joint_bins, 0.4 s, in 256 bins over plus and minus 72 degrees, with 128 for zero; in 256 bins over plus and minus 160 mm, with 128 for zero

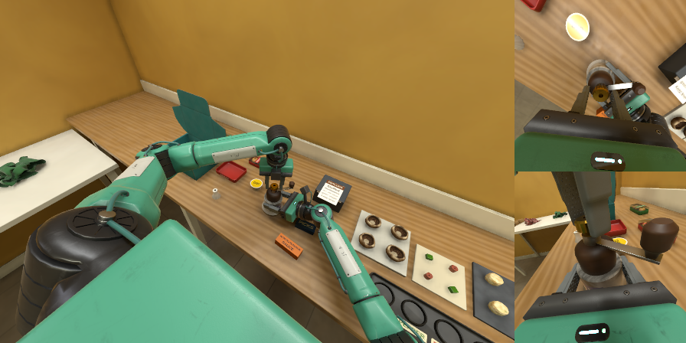R joints 33 -7 -52 64 -90 44 -74, 544 289 58, -2 97 -25, 100 2 0, 73. L joints 52 51 -56 109 -112 100 82, 543 286 143, 0 1 -100, 54 -84 0, 41. Torso joints 775. Base. Head 37 44. Camera 122 52 689, 57 42 -70, 60 -80 0

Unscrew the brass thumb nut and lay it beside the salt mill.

128 128 128 128 128 128 128 151 134 130 120 128 131 123 45 94 128 128 128 128 128 128
